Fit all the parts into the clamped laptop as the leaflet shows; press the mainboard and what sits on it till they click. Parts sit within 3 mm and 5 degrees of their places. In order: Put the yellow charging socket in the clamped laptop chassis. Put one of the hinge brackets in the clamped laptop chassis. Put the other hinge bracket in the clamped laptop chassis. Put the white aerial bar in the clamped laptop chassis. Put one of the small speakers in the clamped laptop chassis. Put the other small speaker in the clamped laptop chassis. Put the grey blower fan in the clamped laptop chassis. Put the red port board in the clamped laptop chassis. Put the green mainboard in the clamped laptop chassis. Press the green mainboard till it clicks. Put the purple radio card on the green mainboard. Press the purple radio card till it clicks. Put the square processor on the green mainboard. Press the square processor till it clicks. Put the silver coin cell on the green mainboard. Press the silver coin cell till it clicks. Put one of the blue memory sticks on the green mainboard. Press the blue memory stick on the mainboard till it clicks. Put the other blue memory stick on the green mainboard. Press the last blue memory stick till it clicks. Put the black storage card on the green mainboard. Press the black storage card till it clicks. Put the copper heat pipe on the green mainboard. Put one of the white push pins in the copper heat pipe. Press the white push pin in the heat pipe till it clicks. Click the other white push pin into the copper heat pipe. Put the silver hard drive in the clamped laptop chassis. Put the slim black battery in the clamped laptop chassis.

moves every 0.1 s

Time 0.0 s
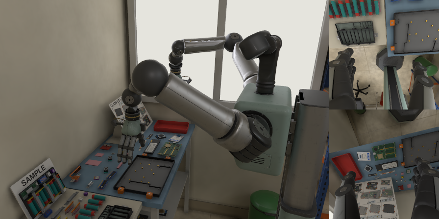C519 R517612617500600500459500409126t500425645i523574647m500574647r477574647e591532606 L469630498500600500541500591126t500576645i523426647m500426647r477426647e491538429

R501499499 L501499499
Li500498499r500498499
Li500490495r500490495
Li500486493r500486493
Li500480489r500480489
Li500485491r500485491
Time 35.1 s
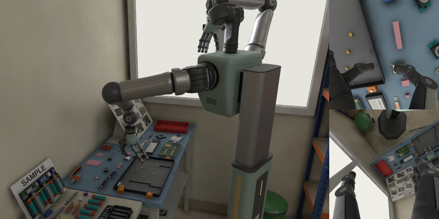C519 R567544642500600500429500429126t500425645i523574647m500574647r477574647e643486644 L453686584498599490417503556038t500529629i523398629m500473631r477398629e447578530

L510500552505463502500
L510499552505463501500
L510499551505464501500
L510500551504464500500
L510500551504463499500e514509538
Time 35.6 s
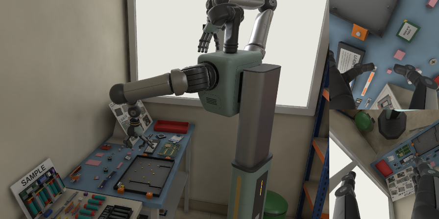C519 R567544642500600500429500429126t500425645i523574647m500574647r477574647e643486644 L458687615500600498401499484038t500529629i523398629m500473631r477398629e452585550

L510500552504463499500
L509499552504464499500
L510499551504464499500
L510499550504464498500
L509500545503467498500
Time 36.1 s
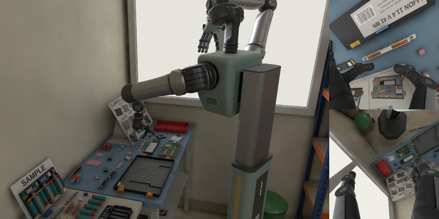C519 R567544642500600500429500429126t500425645i523574647m500574647r477574647e643486644 L462687641502600504429504430038t500529629i523398629m500473631r477398629e462590571

L508500541503471498500
L507500534503476498500
L505500527502480498500
L504502519501487499500
L503503512501494500500
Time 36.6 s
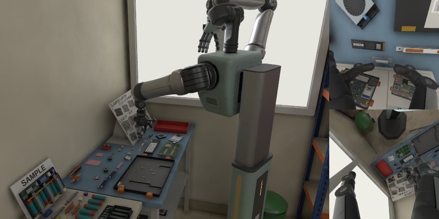C519 R567544642500600500429499429126t500425645i523574647m500574647r477574647e643486644 L466688662503600509471510405038t500529629i523398629m500473631r477398629e475592586

L501502505501498500500
hold
hold
hold
hold
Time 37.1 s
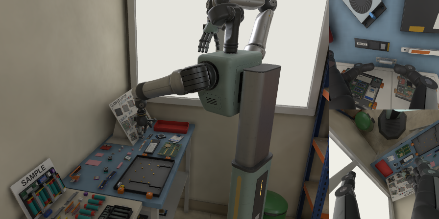C519 R567544642500600500429499429126t500425645i523574647m500574647r477574647e643486644 L466688663503599510472511404038t500529629i523398629m500473631r477398629e476592588

hold
L501500498
hold
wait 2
L499503498
L499507497
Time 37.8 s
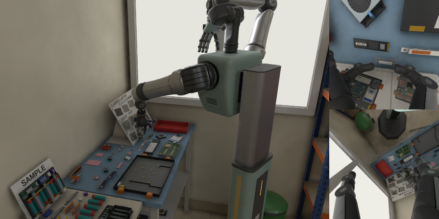C519 R567544642500600500429499429126t500425645i523574647m500574647r477574647e643486644 L465689663503599510472511404038t500529629i523398629m500473631r477398629e477593588

L500508497
L500505498
L500502499
hold
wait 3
L501499498t500498500m500502500
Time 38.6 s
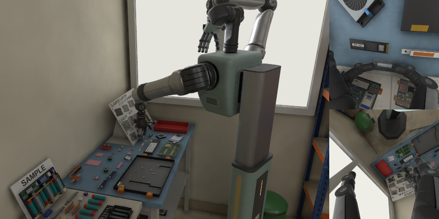C519 R567544642500600500429499429126t500425645i523574647m500574647r477574647e643486644 L465692663503599510472511405038t500529629i523398629m500473631r477398629e478594588

Lt500494500m500505500
hold
Lm500505500
Lm500505500
Lt500498500m500505500
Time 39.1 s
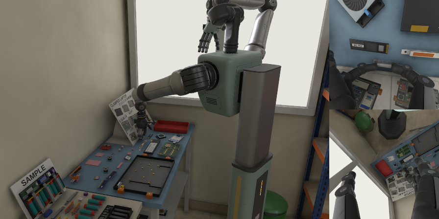C519 R567544642500600500429499429126t500425645i523574647m500574647r477574647e643486644 L465692663503599510472511405025t500523629i523398629m500480631r477398629e478594588

Lt500497499m500505500
Lt500501499m500501499
Lt500499498i500502502m500504498r500502502
Lt500498498i500505504m500505497r500505504
Lt500496499i500506505m500506498r500506505
L500497498t500496499i500506505m500507498r500506505
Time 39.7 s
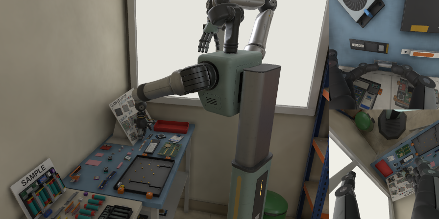C519 R567544642500600500429499429126t500425645i523574647m500574647r477574647e643486644 L465692663503599510472511405024t500523629i523402633m500481630r477402633e478594588

L500494498t500495499i500506505m500508497r500506505
L500490499t500494498i500507505m500509496r500507505
L501486499t500493497i500507505m500510495r500507505
L501482498i500507504r500507504
L500481498i500506504r500506504
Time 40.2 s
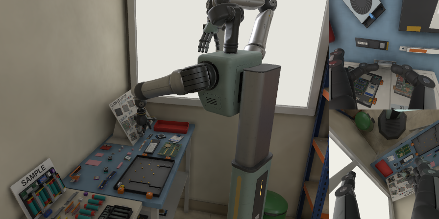C519 R567544642500600500429499429126t500425645i523574647m500574647r477574647e643486644 L465686663503599510472511404023t500523629i523412640m500482631r477412640e475592587

L500487499i500506503r500506503
Li500505503r500505503
hold
Li500503502r500503502
L500498497
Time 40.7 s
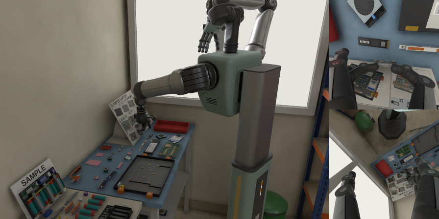C519 R567544642500600500429499429126t500425645i523574647m500574647r477574647e643486644 L465684663503599510472511405023t500523629i523418644m500482631r477418644e474590586

L500497489i500501500r500501500
L499497480
L498498470501500499500
L497499462i500502500r500502501e473504461
L497500454
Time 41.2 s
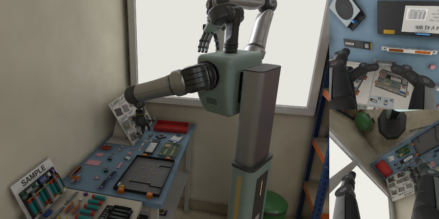C519 R567544642500600500429499429126t500425645i523574647m500574647r477574647e643486645 L465683649503599511472512405023t500523629i523421644m500482631r477420644e464592573

L498500450501499500500
L497501448
L497500448501500499500
L497500448
L497501448
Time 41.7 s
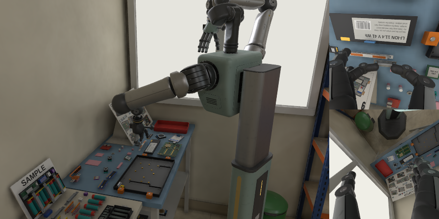C519 R567544642500600500429499429126t500425645i523574647m500574647r477574647e643486645 L463684621503599513473513405023t500523629i523422644m500482631r477421645e453594544

L497500449
L498500451501500499500
L498500454e496491455
L498501458
L499501465
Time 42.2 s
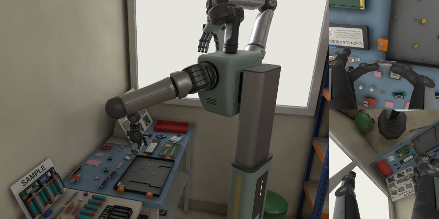C519 R567544641500600500429499429126t500425645i523574647m500574647r477574647e643486645 L462684598504599514473515405023t500523629i523422644m500482631r477421645e451591519

L500504472
L499507483
L500510491
L500506497
L501502499
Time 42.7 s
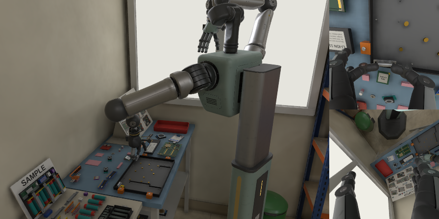C519 R567544642500600500429500429126t500425645i523574647m500574647r477574647e643486645 L462688590504599514473514405023t500523629i523422644m500482631r477421645e452591511

hold
hold
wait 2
L501499501
L502499502
hold
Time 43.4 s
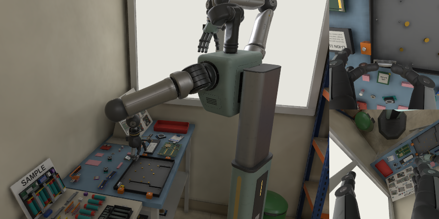C519 R567544641500600500429500429126t500425645i523574647m500574647r477574647e643486644 L462688590504599514473514405023t500523629i523422644m500482631r477421645e452591512

hold
hold
L499500500500499501500
L499501500499499501500
L500502500
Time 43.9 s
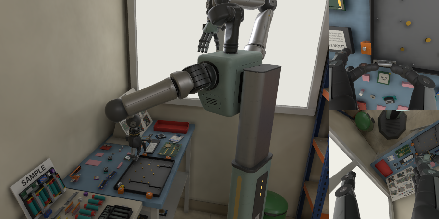C519 R567544641500600500429500429126t500425645i523574647m500574647r477574647e643486644 L462689590504599513474514404023t500523629i523422644m500482631r477421645e452591512

L500503500
L500503499
L501502499
L501501500
hold
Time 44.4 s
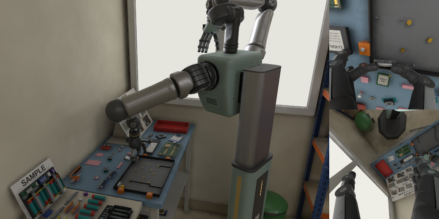C519 R567544641500600500429500429126t500425645i523574647m500574647r477574647e643486644 L461690590503599513474513404023t500523629i523422644m500482631r477421645e452592513

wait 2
Lt500497499m500506498
Lt500500499m500501500
Lt500501500m500499500
hold
Lt500502500i500498499m500498500r500498499
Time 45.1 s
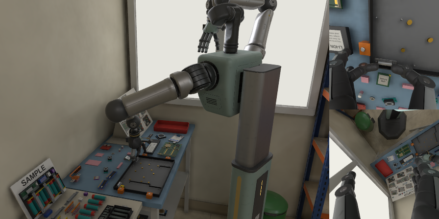C519 R567544641500600500429500429126t500425645i523574647m500574647r477574647e643486645 L461690590503599513474513404024t500523629i523422644m500482631r477421645e452592513

Lt500504500i500489494m500494500r500488493
Lt500505500i500486492m500493500r500483490
Lt500503500i500483490r500482488
Li500489493r500488491
Li500492494r500492494
